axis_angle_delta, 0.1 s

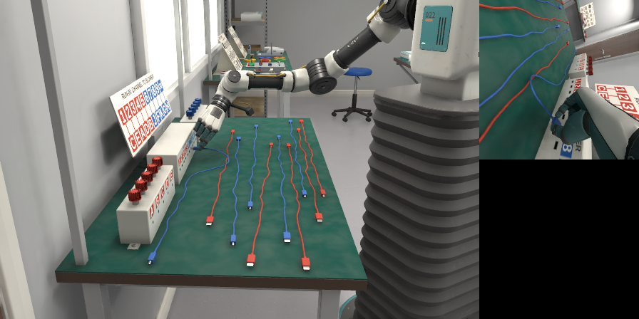R 532 -492 49, 48 -22 -85, 46 89 3, 4, tips 15 33 124, 16 60 125, 7 45 63, -10 43 56, -22 42 51. Base. Camera 1007 794 507, -40 -85 -35, -90 44 -1

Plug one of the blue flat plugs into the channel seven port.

position: 0.4 -0.2 0.1; rotation: -0.67 0.45 0.60 1.3; gripper: 0.0; thumb: 0.1 0.9 -0.2; index: 0.1 -0.9 -0.3; middle: 0.0 0.0 0.0; ring: 0.0 0.0 0.0; little: 0.0 0.0 0.0
base: 0.0 0.0 0.0
